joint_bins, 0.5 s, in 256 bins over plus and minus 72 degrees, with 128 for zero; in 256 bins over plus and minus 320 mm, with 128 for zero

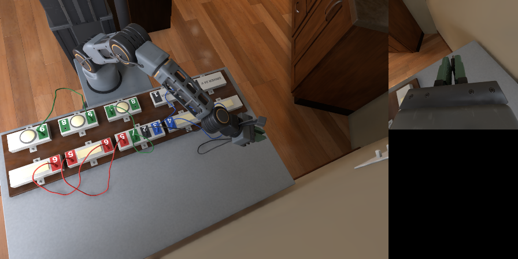R joints -30 42 69 76 30 88, 629 431 177, 43 80 -42, 89 -45 5, 11. Torso joints 403. Base. Camera 774 30 867, -33 26 -91, 41 91 11

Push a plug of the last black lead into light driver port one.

132 110 121 109 136 143 1 128 128 128 128
